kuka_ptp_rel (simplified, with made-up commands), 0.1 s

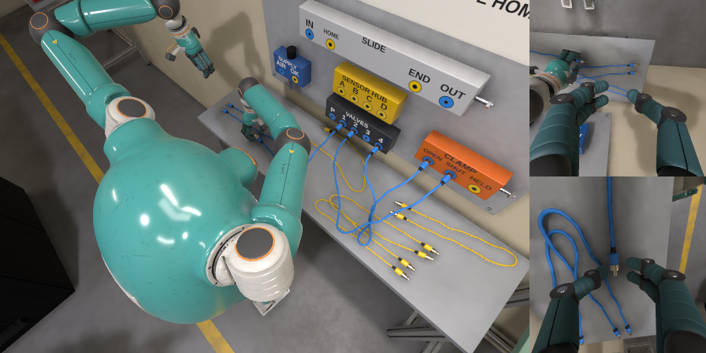R joints 89 -12 -73 48 73 -81 -96, 377 231 808, -3 5 -100, -99 13 3, 24, tips 0 -21 145, 12 20 146, -12 20 147. L joints 71 115 -51 127 109 -80 -54, 335 393 1060, 14 0 -99, -1 100 0, 25, tips 0 22 145, 12 -21 146, -12 -21 146. Torso joints 475. Base. Camera 11 -368 1675, 26 44 -86, 72 -68 -13

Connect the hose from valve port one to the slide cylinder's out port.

R: PTP_REL {A1 -0.64, A2 -0.15, A3 -0.34, A4 -0.63, A5 -0.32, A6 0.57, A7 -0.77}
R: GRIP(24.7)
L: GRIP(25.9)
